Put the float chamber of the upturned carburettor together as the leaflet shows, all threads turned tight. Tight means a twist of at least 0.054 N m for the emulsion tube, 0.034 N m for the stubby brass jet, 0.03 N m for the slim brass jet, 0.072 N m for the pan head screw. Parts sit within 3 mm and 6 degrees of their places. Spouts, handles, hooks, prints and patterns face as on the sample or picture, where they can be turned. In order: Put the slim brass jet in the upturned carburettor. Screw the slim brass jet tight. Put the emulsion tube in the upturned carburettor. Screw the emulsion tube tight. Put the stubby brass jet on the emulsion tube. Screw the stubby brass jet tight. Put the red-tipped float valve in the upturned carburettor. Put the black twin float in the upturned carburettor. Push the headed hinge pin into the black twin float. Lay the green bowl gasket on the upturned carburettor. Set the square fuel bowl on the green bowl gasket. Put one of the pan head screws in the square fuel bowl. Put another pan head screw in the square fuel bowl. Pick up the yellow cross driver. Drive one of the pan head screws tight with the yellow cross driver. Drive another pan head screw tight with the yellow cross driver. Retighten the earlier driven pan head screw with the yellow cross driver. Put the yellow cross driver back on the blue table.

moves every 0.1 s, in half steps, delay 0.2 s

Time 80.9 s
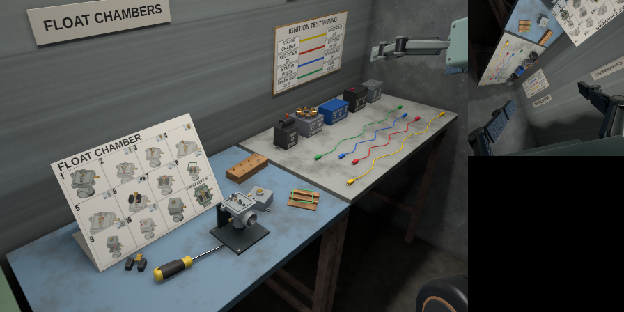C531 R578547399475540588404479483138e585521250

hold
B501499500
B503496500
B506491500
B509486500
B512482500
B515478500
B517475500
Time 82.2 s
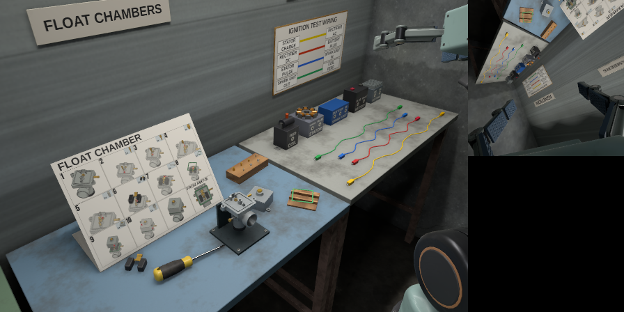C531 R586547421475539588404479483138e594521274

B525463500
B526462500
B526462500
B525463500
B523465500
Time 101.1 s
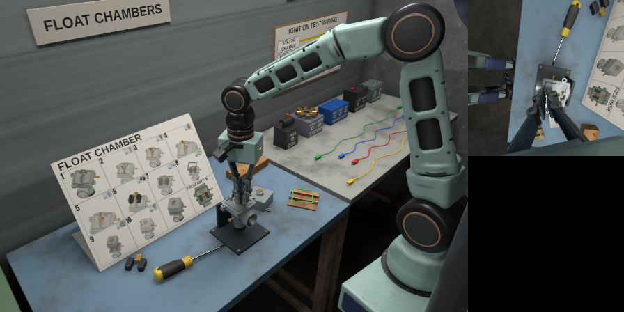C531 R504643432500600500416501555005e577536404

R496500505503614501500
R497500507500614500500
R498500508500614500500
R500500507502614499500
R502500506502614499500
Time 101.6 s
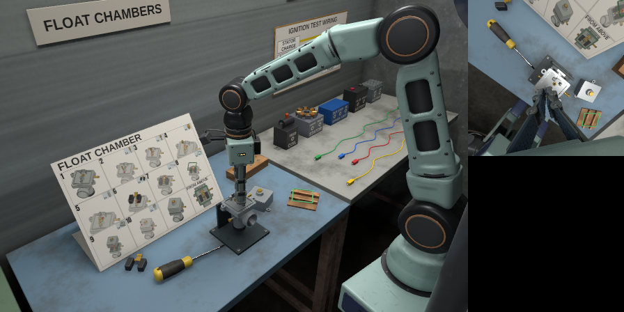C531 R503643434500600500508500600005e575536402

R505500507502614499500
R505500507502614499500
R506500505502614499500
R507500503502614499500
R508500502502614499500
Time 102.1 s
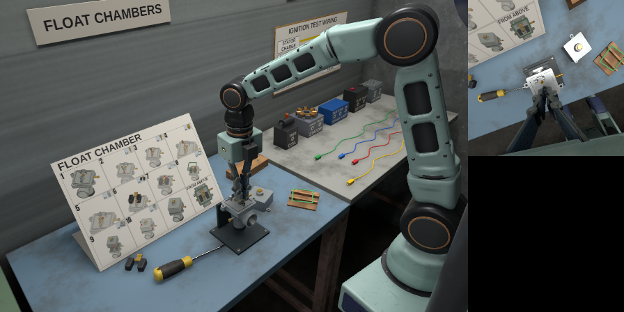C531 R504643436500600500592500540005e574536400

R507500500502612499500
R506500498502614499500
R508500497502616499500
R507500495502614499500
R505500494502614499500
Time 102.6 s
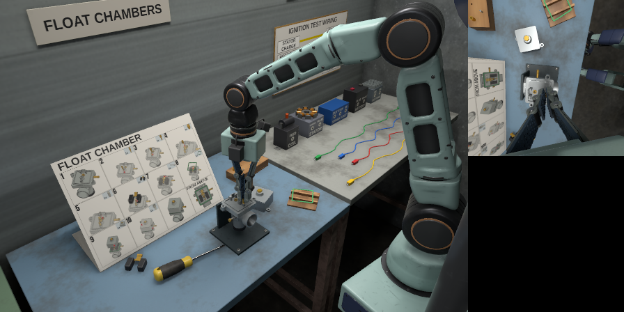C531 R506643436500600500579500438005e575535397

R503500493502610499500
R501500494500592500500
R501500497500566500510
R502500499500524500509
R500500500500478500500
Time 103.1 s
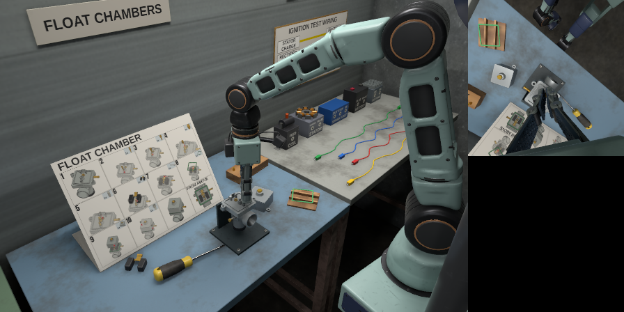C531 R507643434500600500500500400006e575535395

R498500504500434500500
R497500507499400498500
R496500505499386498500
R492500503500386500500
R493500500498388501500
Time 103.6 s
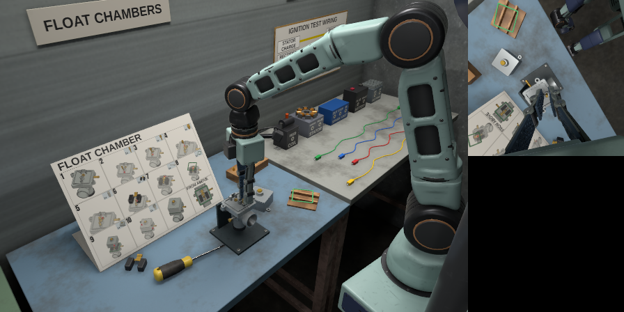C531 R506643435500600500561500420015e575535397

R494500499498386501500
R496500498500384500500
R497500495500384500500
R498500494500386500500
R501500497498386501500
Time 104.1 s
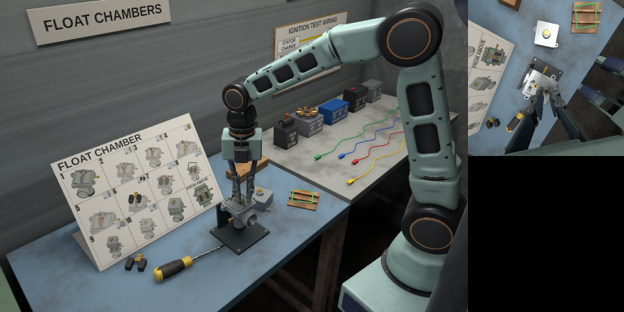C531 R505643435500600500599500516015e575535399

R502500499498386501500
R500502500500386500500
R500500500500384500500
R500500500500386500500
R500500500500386500500
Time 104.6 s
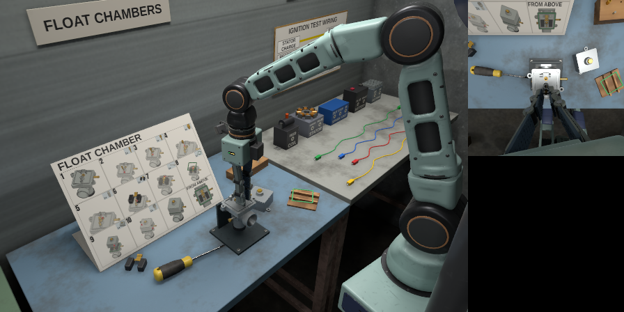C531 R505643434500600500532500595015e576535401

R499500498500386500500
R500500500500386500500
R500500500500386500500
R500500500499386498500
R500500500500386500500
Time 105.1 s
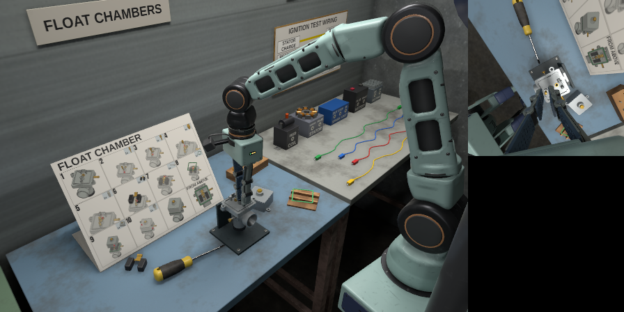C531 R505643434500600500432500573015e578535403

R500500500500386500500
R502500499500384500500
R500500500498386501500
R500500500498386501500
R500500500500384500500
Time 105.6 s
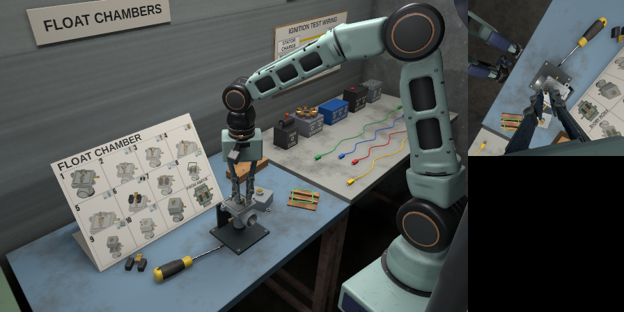C531 R505643434500600500403500475015e579536406

R500500500500392500500
R501500502500434500500
R500500500500476500500
hold
hold
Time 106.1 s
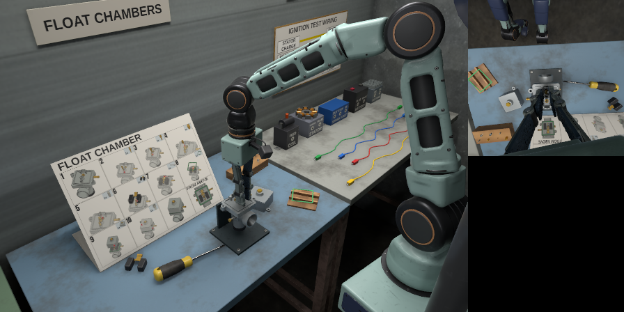C531 R505643434500600500445500416015e580536408

R500500500500516500485
R500500500500536500500
R500500500500566500500
R500500500500594500500
R500500500500608500500
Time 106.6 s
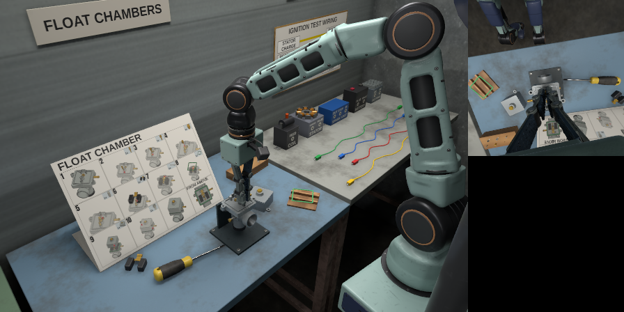C531 R505643434500600500425500434005e579536407

R500500500500610500500
R500500500502610499500
R500500500502610499500
R500500500500610500500
R500500500500610500500
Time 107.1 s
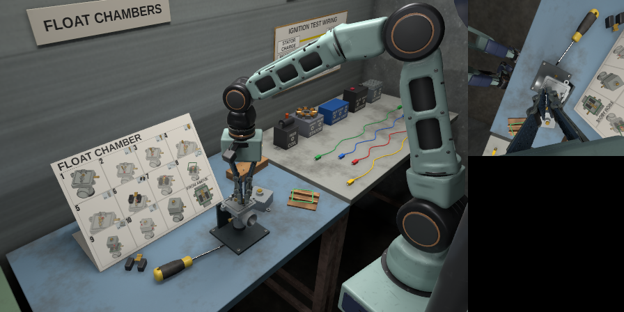C531 R505644434500600500405500531005e578536404

R500500500502610499500
R500500500502610499500
R500500500500610500500
R500500500500610500500
R500500500500610500500
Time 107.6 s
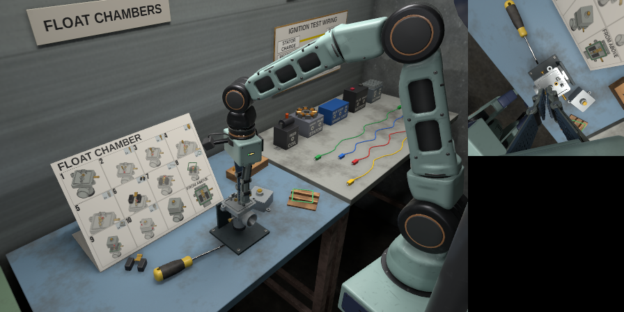C531 R505644434500600500478500598005e577535402

R500500500500610500500
R500500500500610500500
R500500500502610499500
R500500500502610499500
R500500500500610500500
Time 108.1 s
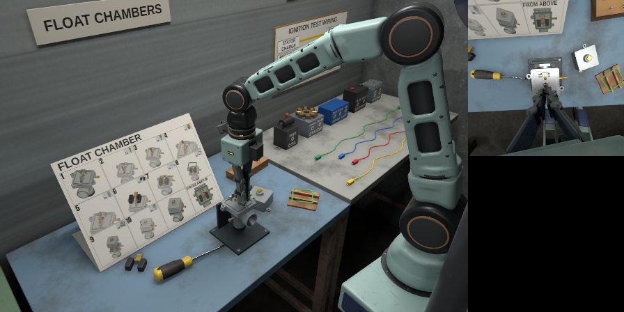C531 R505644434500600500573500568005e576535400

R500500500500610500500
R500500500500610500500
R500500500500610500500
R500500500502610499500
R500500500502610499500
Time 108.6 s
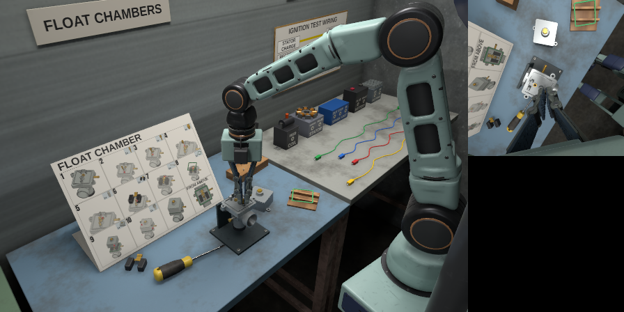C531 R505644434500600500596500472005e575535398

R500500500500610500500
R500500500500610500500
R500500500502608499500
R500500500502588499500
R500500500500564500510
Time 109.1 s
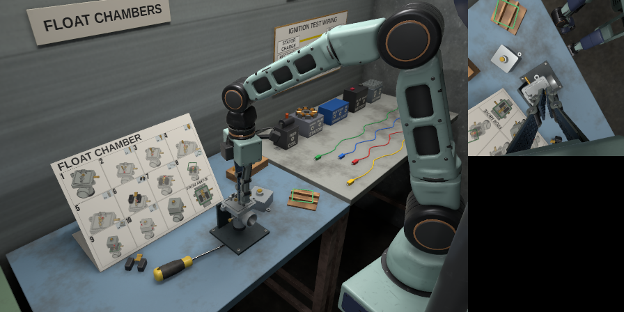C531 R505644434500600500525500403005e574535396

R500500500500522500509
R500500500500478500500
R500500500500434500500
R500500500500400500500
R500500500500386500500
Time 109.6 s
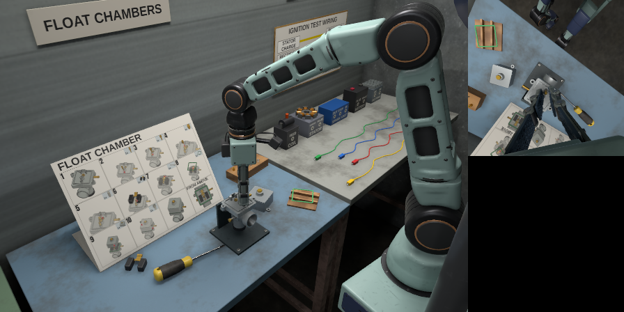C531 R505644434500600500522500402015e574535396

R500500500500386500500
R500500500500386500500
R500500500500386500500
R500500500500386500500
R500500500497386499500
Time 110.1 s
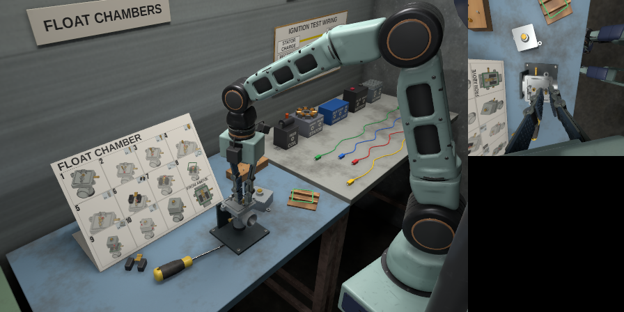C531 R505644434500600500596500473015e575535398

R500498500497386499500
R500500500500386500500
R500500500500386500500
R500500500500386500500
R500500500500386500500
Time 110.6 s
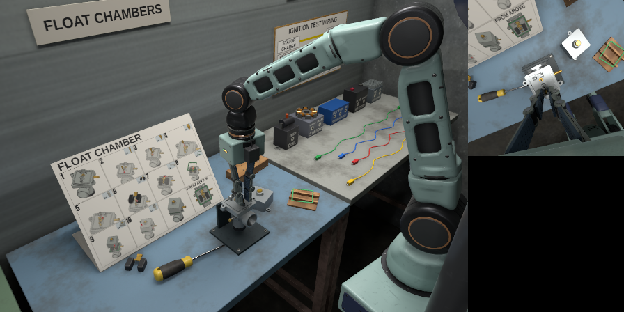C531 R505644434500600500569500572015e576535400

R500500500498386501500
R500500500498386501500
R500500500500386500500
R500500500500386500500
R500500500500384500500
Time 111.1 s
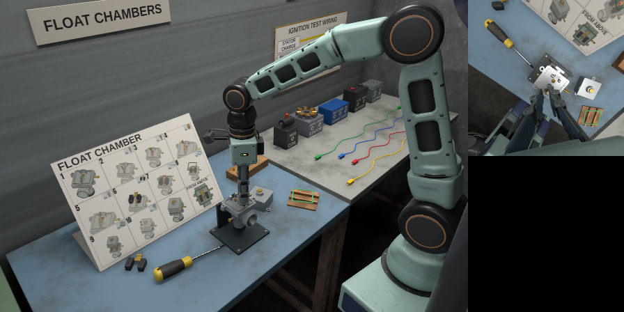C531 R505643434500600500470500595015e577535402

R500500500500384500500
R500500500500384500500
R500500500500388500500
R500500500500386500500
R500500500500384500500
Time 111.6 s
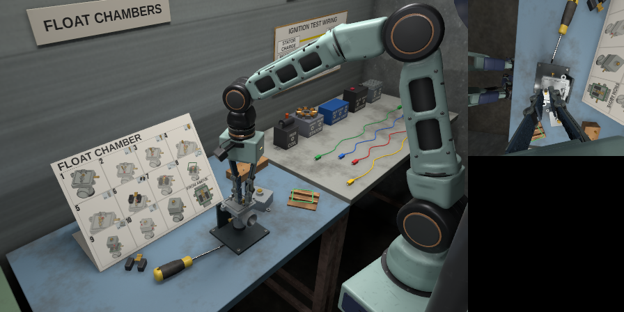C531 R505644434500600500402500518015e578536404

R501500502500386500500
R500500500500386500500
R500500500499394498500
R500500500499434498500
R500500500498476501500
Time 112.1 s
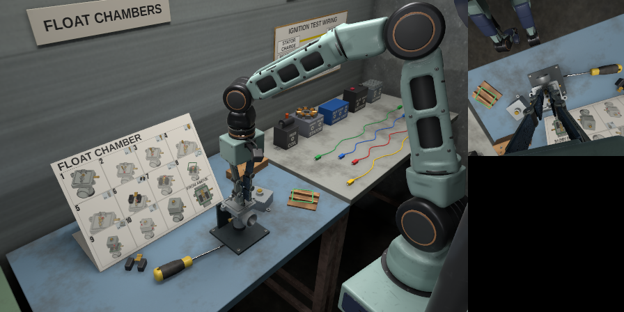C531 R505643434500600500436500423015e579536408

hold
hold
R500502500500514500485
R500502500500534500500
R500500500502566499500
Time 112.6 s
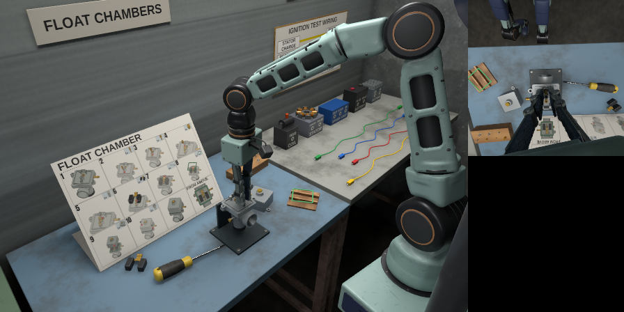C531 R505644434500600500442500419014e580536408

R500498500502594499500
R500498500500606500500
R500498500500610500500
R500498500502610499500
R500498500502610499500
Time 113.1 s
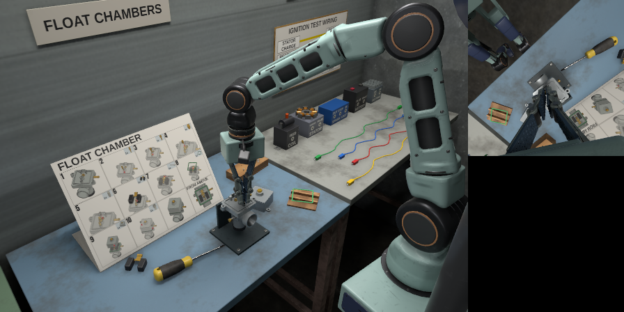C531 R505644434500600500401500490004e578536405

R500498500500610500500
R500498500500610500500
R500498500502610499500
R500498500502610499500
R500498500502608499500
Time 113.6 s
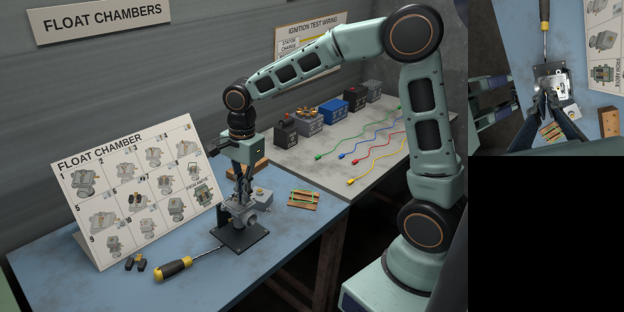C531 R505644434500600500441500581004e577535403

R500498500500610500500
R500498500500610500500
R500498500502610499500
R500498500502608499500
R500498500500608500500
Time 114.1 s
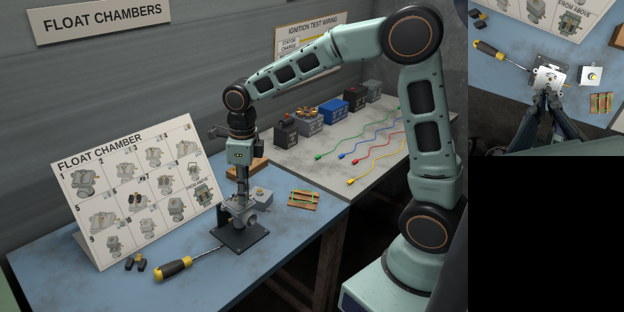C531 R505644434500600500540500592004e576535400

R500498500500610500500
R500498500502610499500
R500498500502612499500
R500498500500610500500
R500498500500610500500
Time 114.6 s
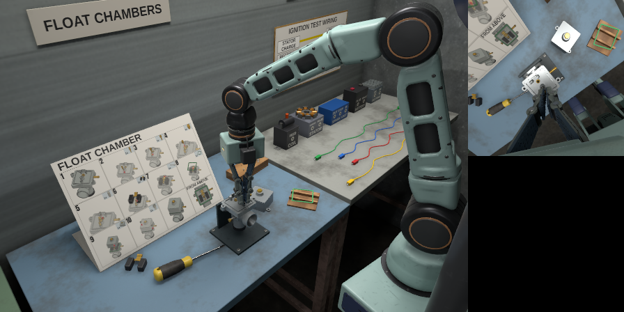C531 R505644434500600500599500513004e575535398

R500498500502610499500
R500498500502610499500
R500498500502610499500
R500498500502610499500
R500498500502606499500
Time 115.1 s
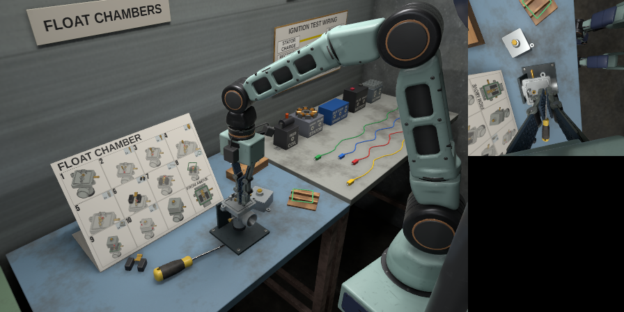C531 R505644434500600500562500421004e574535397

R500498500500590500500
R500498500500564500510
R500498500502522499509
R500498500502478499500
R500500500500434500500
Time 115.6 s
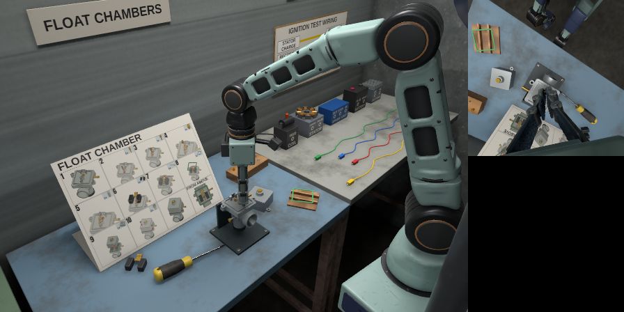C531 R505644434500600500499500400013e573535395

R500502500498402501500
R502502499498388501500
R502500499500386500500
R500500500500384500500
R500500500500386500500
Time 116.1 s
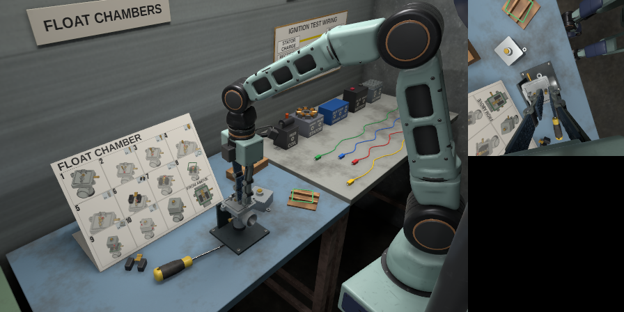C531 R505644434500600500576500435015e574535397

R500500500500386500500
R500500500500384500500
R498500501497386499500
R500500500497386499500
R500500500500386500500
